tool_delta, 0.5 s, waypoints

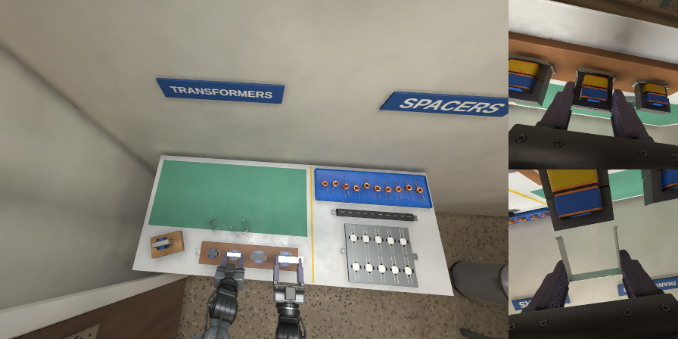R 116 803 -26, 7 17 98, -100 0 7, 67. L -77 880 -17, 5 77 63, -100 0 7, 50. Base. Head 0 69. Camera 1734, 0 93 36, 100 0 0

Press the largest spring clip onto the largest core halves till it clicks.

R523500505500500501490 L504500505500499500490 B500500500
